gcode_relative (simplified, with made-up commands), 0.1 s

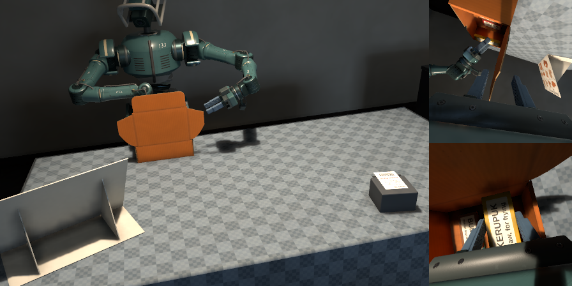R 484 -54 94, 51 -2 -86, -3 -100 0, 57. L 565 202 222, -4 -92 -40, 100 -1 -8, 46. Base. Camera 2188 -45 853, -89 14 -44, 19 98 -6

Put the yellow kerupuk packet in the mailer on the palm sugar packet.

T1 G91 G1 X1.2 Y0.2 Z-15.2 A0.0 B0.0 C0.0 S53.6
